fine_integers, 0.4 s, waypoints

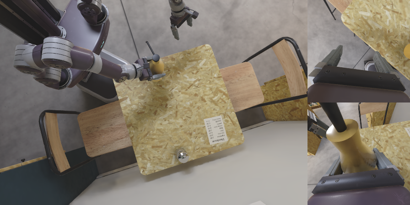R 481 89 916, 57 63 -53, 74 -67 0, 84. L 500 338 879, 38 -11 -92, -27 -96 1, 94. Camera 592 -178 1855, -5 10 -99, 89 46 0
48141,8853,91638,-22347,-9948,-12440,8371,49970,33756,87938,29888,-4014,6208,9400

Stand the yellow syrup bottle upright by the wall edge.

58469,-3467,91903,-24335,-6930,-13627,7346,49983,33736,87925,29895,-4017,6210,9400
